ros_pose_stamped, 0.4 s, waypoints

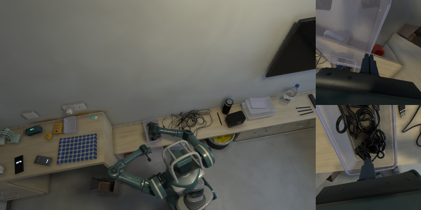R 503 -12 78, 5 4 -100, -30 -95 -5, 0. L 375 146 192, 14 -4 -99, 24 97 0, 1. Base. Camera -224 236 1998, 46 -21 -86, -51 -86 -7
right_pose: {position: {x: 0.5033, y: -0.0117, z: 0.0779}, orientation: {x: -0.988, y: 0.152, z: -0.021, w: 0.022}}
right_gripper: {position: 0.0000}
left_pose: {position: {x: 0.3749, y: 0.1461, z: 0.1920}, orientation: {x: 0.123, y: 0.990, z: -0.010, w: 0.074}}
left_gripper: {position: 0.0013}
base: {forward: 0.0000, left: 0.0000, turn_left: 0.000}

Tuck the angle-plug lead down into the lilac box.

right_pose: {position: {x: 0.5052, y: -0.0107, z: 0.0676}, orientation: {x: -0.988, y: 0.151, z: -0.022, w: 0.022}}
right_gripper: {position: 0.0003}
left_pose: {position: {x: 0.3749, y: 0.1461, z: 0.1921}, orientation: {x: 0.123, y: 0.990, z: -0.011, w: 0.074}}
left_gripper: {position: 0.0003}
base: {forward: 0.0001, left: 0.0000, turn_left: 0.000}
